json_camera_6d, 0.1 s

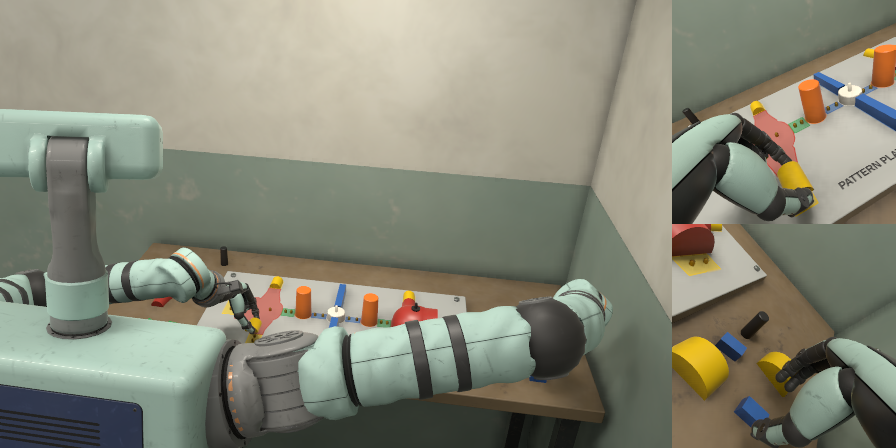R 375 243 1126, -4 89 46, 16 -44 88, 41, tips 13 13 105, 18 67 105, 3 67 106. L -158 187 1174, 41 84 35, -15 44 -88, 16, tips 14 -19 104, 13 -58 105, 5 -37 56. Base. Camera 760, 4 -89 -45
{"right": {"position": [0.375, 0.243, 1.126], "rotation": [-0.987, -0.111, 0.120, 0.157, -0.445, 0.882], "gripper": 0.041, "thumb": [0.013, 0.013, 0.105], "index": [0.018, 0.067, 0.105], "middle": [0.003, 0.067, 0.106]}, "left": {"position": [-0.158, 0.187, 1.174], "rotation": [0.899, -0.311, -0.308, -0.150, 0.442, -0.885], "gripper": 0.016, "thumb": [0.014, -0.019, 0.104], "index": [0.013, -0.058, 0.105], "middle": [0.005, -0.037, 0.056]}, "base": [0.000, 0.000, 0.000]}

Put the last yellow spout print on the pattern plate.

{"right": {"position": [0.374, 0.243, 1.126], "rotation": [-0.987, -0.111, 0.120, 0.157, -0.444, 0.882], "gripper": 0.042, "thumb": [0.013, 0.012, 0.105], "index": [0.018, 0.066, 0.105], "middle": [0.003, 0.066, 0.106]}, "left": {"position": [-0.158, 0.186, 1.174], "rotation": [0.899, -0.311, -0.307, -0.150, 0.442, -0.885], "gripper": 0.001, "thumb": [0.014, -0.024, 0.103], "index": [0.013, -0.053, 0.104], "middle": [0.005, -0.037, 0.055]}, "base": [0.000, 0.000, 0.000]}
